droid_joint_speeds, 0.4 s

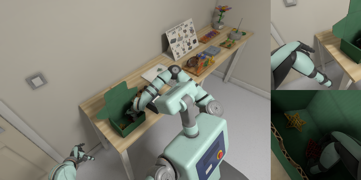R joints 138 35 -101 104 104 -72 106, 521 67 808, -17 -5 -98, 95 26 -18, 28, tips 13 12 91, 13 68 91, 5 38 55. L joints -33 85 81 108 148 -83 47, 442 413 974, 0 -57 -82, -100 0 0, 61, tips 13 11 103, 13 -89 104, 5 -37 63. Torso joints 70. Base. Camera 15 403 1698, 56 -43 -71, -67 -74 -8

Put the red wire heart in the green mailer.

[0.00, 0.00, 0.00, 0.00, 0.00, 0.00, 0.00, 0.64, -0.002, -0.011, 0.002, -0.002, 0.015, 0.002, 0.000, 0.000, 0.000, 0.00, 0.00, 0.00, 0.00, 0.00, 0.00, 0.00, 0.25, 0.000, 0.000, 0.000, 0.000, 0.000, 0.000, 0.000, 0.000, 0.000, 0.000, 0.000, 0.000, 0.000]
